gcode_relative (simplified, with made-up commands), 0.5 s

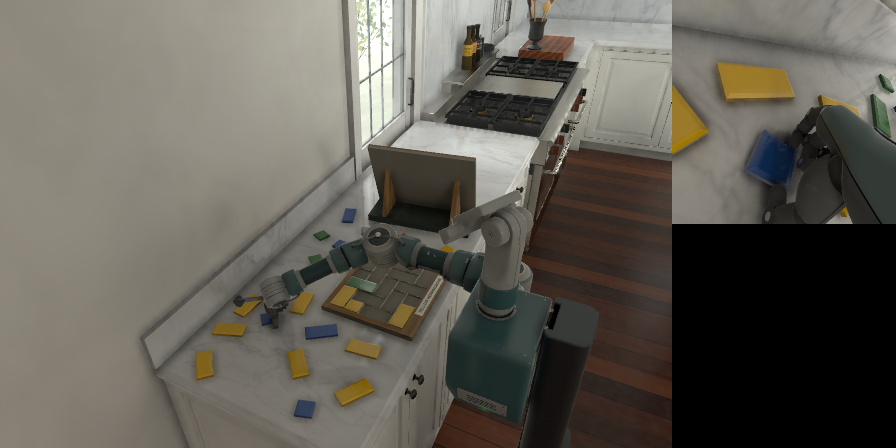R 717 -48 -4, 0 1 -100, 68 -74 -1, 25, tips 16 19 107, 17 75 107, 6 44 72, -10 40 64, -21 39 58. Base. Camera -98 814 1110, 45 -70 -55, -86 -51 -6

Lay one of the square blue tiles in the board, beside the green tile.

G91 G1 X-2.2 Y-3.3 Z33.9 A-0.2 B0.2 C0.8 S9.9
M100 (thumb) 0.1 2.3 -1.0
M100 (index) 0.0 -1.8 -1.2
M100 (middle) 0.0 0.1 -4.2
M100 (ring) 0.1 0.0 -3.4
M100 (little) -0.3 0.5 -3.1
